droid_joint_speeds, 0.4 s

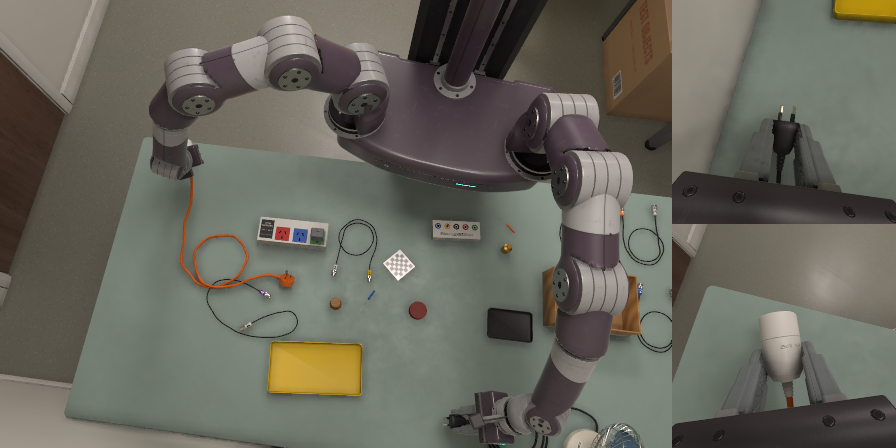R joints 62 49 37 74 -62 35 -39, 154 -607 90, -43 -26 -86, -53 85 1, 39. L joints 12 64 29 49 52 39 46, 605 189 88, 27 -45 -85, -96 -21 -19, 26. Torso joints 781. Base. Camera 579 -98 1175, -30 -8 -95, -25 97 0

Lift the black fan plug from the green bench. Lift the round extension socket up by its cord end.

[0.00, -0.02, 0.00, 0.02, 0.00, 0.00, 0.00, 0.98, 0.00, -0.03, 0.01, 0.02, 0.00, 0.00, 0.00, 1.00, 0.000, 0.000, 0.000, 0.000]
